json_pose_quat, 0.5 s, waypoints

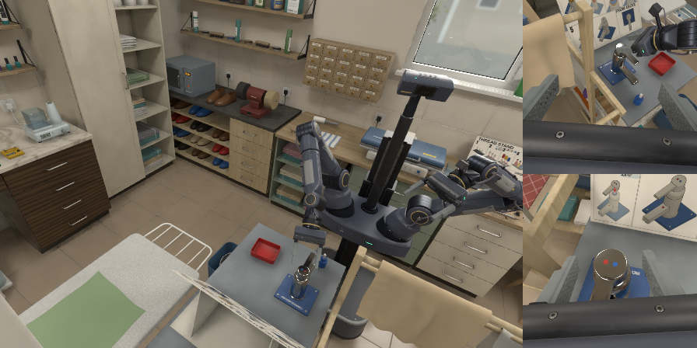R 615 -126 174, 75 25 -61, 32 -95 0, 70. L 391 139 428, 65 -54 -53, -64 -77 0, 110. Base. Camera 1275 -1 993, -73 -37 -58, -51 86 9
{"right": {"position": [0.615, -0.126, 0.174], "rotation": [0.071, -0.887, -0.145, -0.434], "gripper": 0.070}, "left": {"position": [0.391, 0.139, 0.428], "rotation": [0.166, 0.822, -0.297, 0.456], "gripper": 0.110}, "base": [0.000, 0.000, 0.000]}

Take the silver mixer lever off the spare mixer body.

{"right": {"position": [0.628, -0.121, 0.141]}, "left": {"rotation": [0.168, 0.820, -0.298, 0.459]}, "base": [0.000, 0.000, -0.001]}
